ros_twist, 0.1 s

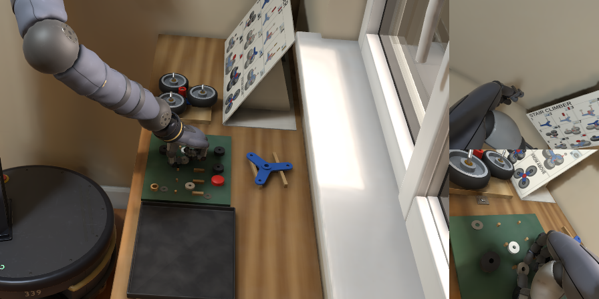R 400 -397 767, 0 0 -100, 90 43 0, 8, tips 17 30 106, 18 61 107, 6 43 71, -10 40 63, -21 40 57. L 611 -23 1312, 0 0 -100, -100 0 0, 96, tips 15 12 123, 21 -106 124, 4 -106 125, -13 -107 122, -28 -104 102. Camera 111 -1605 1815, 24 74 -63, 97 -24 8

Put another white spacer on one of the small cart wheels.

right_twist: {linear: {x: 0.042, y: 0.113, z: 0.088}, angular: {x: 0.00, y: 0.00, z: 0.00}}
right_gripper: {position: 0.004}
right_thumb: {thumb_x: 0.000, thumb_y: 0.000, thumb_z: 0.000}
right_index: {index_x: 0.000, index_y: 0.000, index_z: 0.000}
right_middle: {middle_x: 0.000, middle_y: 0.000, middle_z: 0.000}
right_ring: {ring_x: 0.000, ring_y: 0.000, ring_z: 0.000}
right_little: {little_x: 0.000, little_y: 0.000, little_z: 0.000}
left_twist: {linear: {x: 0.000, y: 0.000, z: 0.000}, angular: {x: 0.00, y: 0.00, z: 0.00}}
left_gripper: {position: 0.096}
left_thumb: {thumb_x: 0.000, thumb_y: 0.000, thumb_z: 0.000}
left_index: {index_x: 0.000, index_y: 0.000, index_z: 0.000}
left_middle: {middle_x: 0.000, middle_y: 0.000, middle_z: 0.000}
left_ring: {ring_x: 0.000, ring_y: 0.000, ring_z: 0.000}
left_little: {little_x: 0.000, little_y: 0.000, little_z: 0.000}
